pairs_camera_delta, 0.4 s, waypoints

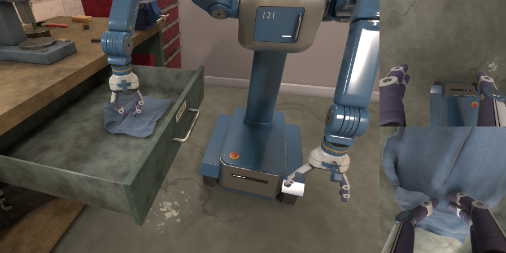R -215 -53 808, 0 81 59, 96 -16 23, 16, tips 0 -17 146, 12 16 147, -12 16 146. L 366 181 661, 1 83 55, -95 -16 25, 126, tips 0 75 145, 12 -74 147, -12 -74 147. Camera 1085, -3 -81 -59

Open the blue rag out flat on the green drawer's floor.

R: position x=+1 y=+11 z=+7 rotation rx=-0.1 ry=+0.0 rz=+0.1 grip=+1 thumb thumb_x=+0 thumb_y=+0 thumb_z=+0 index index_x=+0 index_y=+0 index_z=+0 middle middle_x=+0 middle_y=+0 middle_z=+1 | L: position x=+0 y=+0 z=+0 rotation rx=+0.0 ry=+0.0 rz=-0.1
